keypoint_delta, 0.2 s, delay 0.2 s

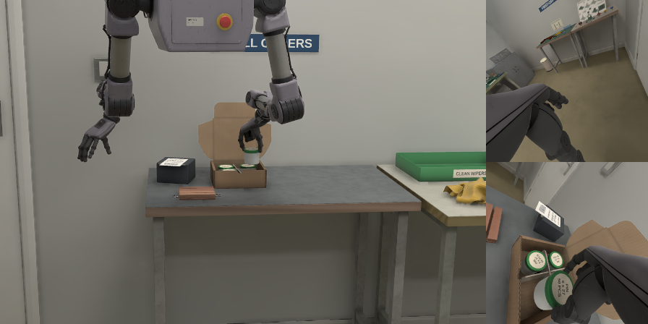R 41 522 2564, 12 98 17, -80 0 60, 38, tips 15 9 124, 23 80 126, 5 45 63, -12 42 56, -28 40 52. L -539 520 2408, -5 99 12, 73 -4 69, 96, tips 15 12 123, 26 -105 124, 5 -106 125, -16 -106 122, -40 -102 103. Base. Camera 671, 0 22 98, 100 -1 0

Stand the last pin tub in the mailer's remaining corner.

R497521503487499509512499491t501514499i499486498m500500500r500500500l500500500 L500500500t500500500i500500500m500500500 B500500500
